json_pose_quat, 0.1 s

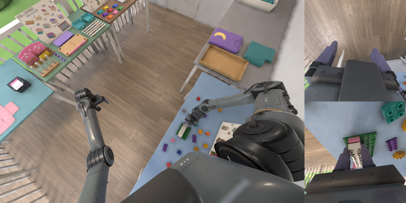R 128 -336 813, -15 34 -93, -91 -41 0, 31. L 607 189 979, 0 0 -100, 0 -100 0, 94. Base. Camera 205 -28 1731, 27 -17 -95, -53 -85 0
{"right": {"position": [0.128, -0.336, 0.813], "rotation": [0.103, -0.825, 0.532, 0.160], "gripper": 0.031}, "left": {"position": [0.607, 0.189, 0.979], "rotation": [0.000, -1.000, 0.000, 0.000], "gripper": 0.094}, "base": [0.000, 0.000, 0.000]}

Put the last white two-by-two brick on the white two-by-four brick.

{"right": {"position": [0.128, -0.336, 0.818], "gripper": 0.000}, "left": {"position": [0.607, 0.188, 0.980]}}
